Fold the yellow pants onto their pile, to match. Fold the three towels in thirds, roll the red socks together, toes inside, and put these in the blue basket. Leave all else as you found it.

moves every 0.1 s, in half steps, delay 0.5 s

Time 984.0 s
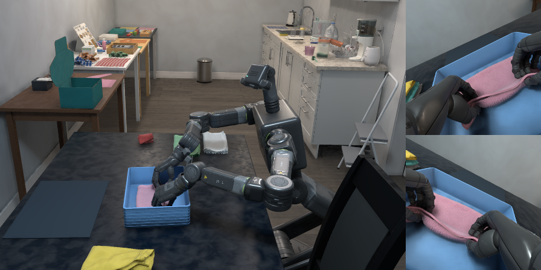C522 R463709620500596473401497489013t515533624i521561625m504561625r487561621l472562609e500668715 L467709585493597525599504511015t515468624i521439625m504439625r488439621l473438609e565665540

R510492504502500486500t500498500l500502500e501484492 L510492504502500486500t500503500i500497500m500497500r500498500l500497500e485494504
R506478503501500494500t500497500i500503500m500502500r499502500l500503500e501482494 L506478503501500496500r500498500
R502462502499500506500r499500500e500476498 L502460500499500506500t500503500i500498500m500498500r500497500l500497500
R500452502498500512500t500497500i500502500m500502500l500503500e500472502 L500450502498500512500r500498500
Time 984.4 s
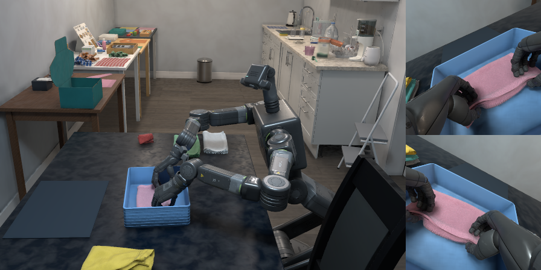C522 R465708621510596475401507489022t515528625i521565625m504566625r488569621l472568609e500665714 L469708585503596526599493511022t515472624i521435625m504435625r488434621l472432609e563665541

R498448502498500514500i500502500m500502500r500499500e500464502 L498448502498500514500t500503500i500497500m500497500r500497500l500497500
R496440501497500520500t500496500i500504500m500504500r500501500l500503500e499458504 L498440502497500520500t501503500i500497500m500497500r500497500l500497500
R496430501498500526500t500498500i500502500m500502500r501500500e501456506 L498430502498500526500i500497500m500497500
R498424502497500530500t500495500i500504500m500505500r500504500l500504500e503458507 L498422502497500530500t500504500i500496500m500496500r500497500l500497500
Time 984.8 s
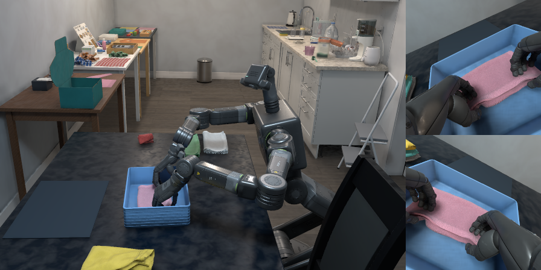C522 R466707621518595476402516489027t515526624i521568625m504568625r488572621l472570609e500662713 L470707585511596527598485511028t515474624i521432625m504431625r488431621l472429609e560664541

R498422502497500532500t501498500i500502500m500502500r500502500l500502500e504462503 L498422502497500532500i500497500l500497500
R496424501497500532500t501495500i500505500m500505500r500505500l500505500e505460505 L496424501497500532500t500505500i500496500m500496500r500496500l500496500
R496428501497500530500 L496430501497500530500l500497500
R498452502497500520500 L498454502499500518500
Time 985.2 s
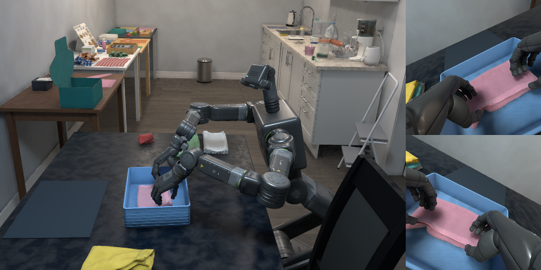C522 R465697621508596474401506489032t515523624i521570626m504570625r487572621l472573609e500655715 L469697585502597526599495511034t515477624i521429625m504429625r488428622l472426609e562662541

L502480502499500508500r500499500
L502496502
hold
hold
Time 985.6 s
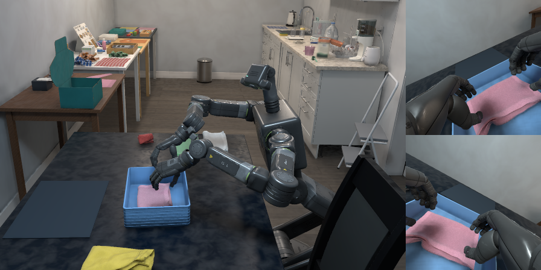C522 R463682621487595473402484489040t515520624i521574626m504575626r487575621l472577609e500646716 L467682585481595524598517511042t515481624i521425625m504425625r488425622l472422609e567660539

R490536500502500490500t500498500i500501500m500501500r500501500l500501500 L490536500502500490500t500501500i500499500m500499500r500499500l500498500
R478574498502500478500i500502500m500502500r500502500l500502500 L476574500503500480500t500502500i500498500m500498500r500498500
R470600497503500472500t500498500e495556479 L466602499503502472500i500498500r500498500l500498500
R470594497502500474500e499550480 L468596499502502474500
